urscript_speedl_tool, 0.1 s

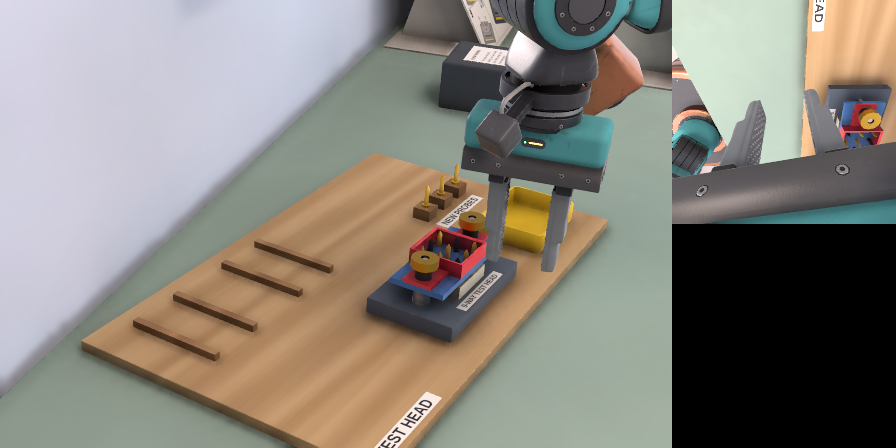R 177 417 768, 0 100 -1, -94 1 34, 36. Camera 575, 2 46 89, 100 -5 0

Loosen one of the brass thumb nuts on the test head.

speedl(in_tool([-0.064, 0.123, 0.032, 0.01, 0.00, 0.70]), a=5)
rq_move(171)
